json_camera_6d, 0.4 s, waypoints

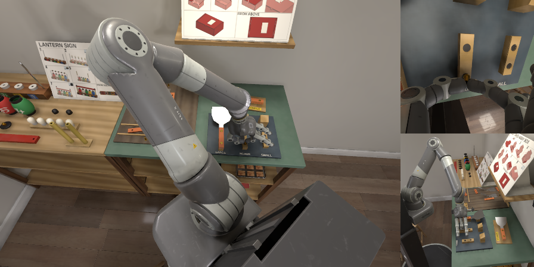R 210 38 846, 31 55 77, 95 -12 -29, 0, tips 0 -14 158, 30 111 168, 0 10 160, -30 111 168. Base. Head -40 56. Camera 771, 0 -56 -83
{"arm": {"position": [0.210, 0.038, 0.846], "rotation": [0.068, -0.824, 0.562, 0.949, -0.121, -0.292], "gripper": 0.000, "thumb": [0.000, -0.014, 0.158], "index": [0.030, 0.111, 0.168], "middle": [0.000, 0.010, 0.160], "ring": [-0.030, 0.111, 0.168]}, "base": [0.000, 0.000, 0.000], "head": [-0.690, 0.974]}

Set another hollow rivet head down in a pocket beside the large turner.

{"arm": {"position": [0.207, 0.038, 0.847], "rotation": [0.068, -0.827, 0.559, 0.954, -0.110, -0.279], "gripper": 0.000, "thumb": [0.000, -0.011, 0.156], "index": [0.030, 0.111, 0.168], "middle": [0.000, 0.006, 0.158], "ring": [-0.030, 0.111, 0.168]}, "base": [0.000, 0.000, 0.000], "head": [-0.690, 0.974]}
